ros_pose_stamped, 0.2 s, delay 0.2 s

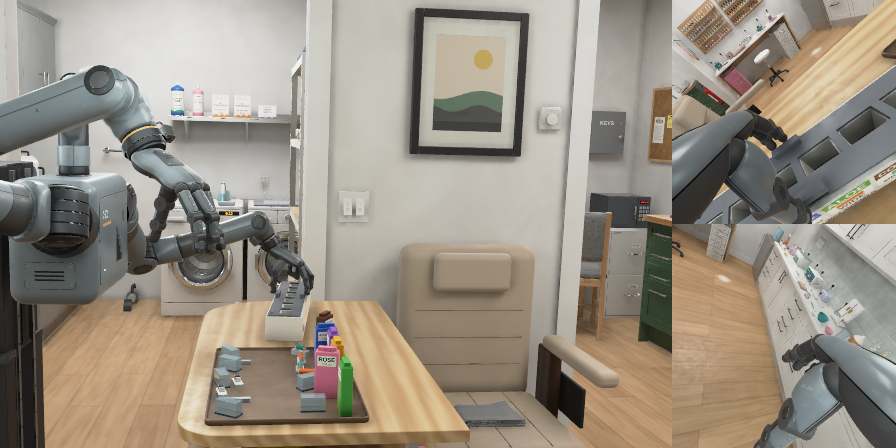R 349 -453 1261, 0 1 -100, 83 -56 0, 96, tips 17 -13 122, 29 106 123, 6 107 125, -18 107 121. L 497 573 955, 1 -2 -100, -100 7 -1, 85, tips 17 3 123, 28 -99 125, 6 -98 124, -14 -43 56. Base. Camera 520 -1507 1424, 5 99 -13, 100 -5 3
right_pose: {position: {x: 0.3490, y: -0.4526, z: 1.2606}, orientation: {x: -0.882, y: -0.472, z: -0.002, w: 0.003}}
right_gripper: {position: 0.0960}
right_thumb: {thumb_x: 0.0169, thumb_y: -0.0127, thumb_z: 0.1219}
right_index: {index_x: 0.0291, index_y: 0.1060, index_z: 0.1235}
right_middle: {middle_x: 0.0056, middle_y: 0.1070, middle_z: 0.1246}
right_ring: {ring_x: -0.0180, ring_y: 0.1068, ring_z: 0.1211}
left_pose: {position: {x: 0.4973, y: 0.5731, z: 0.9551}, orientation: {x: 0.683, y: -0.730, z: 0.008, w: 0.002}}
left_gripper: {position: 0.0847}
left_thumb: {thumb_x: 0.0172, thumb_y: 0.0028, thumb_z: 0.1234}
left_index: {index_x: 0.0283, index_y: -0.0987, index_z: 0.1248}
left_middle: {middle_x: 0.0056, middle_y: -0.0982, middle_z: 0.1244}
left_ring: {ring_x: -0.0136, ring_y: -0.0432, ring_z: 0.0563}
base: {forward: 0.0000, left: 0.0000, turn_left: 0.000}

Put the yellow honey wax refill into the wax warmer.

right_pose: {position: {x: 0.3488, y: -0.4531, z: 1.2604}, orientation: {x: -0.882, y: -0.472, z: -0.002, w: 0.003}}
right_thumb: {thumb_x: 0.0168, thumb_y: -0.0127, thumb_z: 0.1219}
left_pose: {position: {x: 0.4972, y: 0.5730, z: 0.9740}, orientation: {x: 0.683, y: -0.730, z: 0.008, w: 0.002}}
left_gripper: {position: 0.0960}
left_thumb: {thumb_x: 0.0172, thumb_y: 0.0102, thumb_z: 0.1224}
left_index: {index_x: 0.0287, index_y: -0.1027, index_z: 0.1248}
left_middle: {middle_x: 0.0056, middle_y: -0.1031, middle_z: 0.1244}
left_ring: {ring_x: -0.0134, ring_y: -0.0412, ring_z: 0.0643}
base: {forward: -0.0001, left: 0.0000, turn_left: 0.000}
